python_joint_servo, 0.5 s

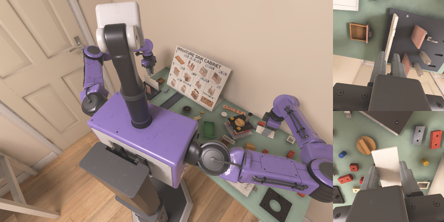R joints 126 83 45 105 -60 -96 -36, 448 -450 109, 0 -1 -100, 100 -9 0, 42. L joints 110 46 55 76 -45 -89 -55, 590 336 129, 0 0 -100, -97 25 0, 14. Torso joints 798. Base. Camera -178 -234 865, 54 32 -78, 46 -89 -5
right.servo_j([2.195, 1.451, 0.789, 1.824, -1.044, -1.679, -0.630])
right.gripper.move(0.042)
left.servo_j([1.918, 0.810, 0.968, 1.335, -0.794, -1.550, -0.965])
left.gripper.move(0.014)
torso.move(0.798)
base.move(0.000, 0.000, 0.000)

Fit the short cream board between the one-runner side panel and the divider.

right.servo_j([2.098, 1.282, 0.876, 2.077, -1.060, -1.601, -0.229])
right.gripper.move(0.032)
left.servo_j([1.894, 0.820, 1.006, 1.335, -0.811, -1.568, -0.952])
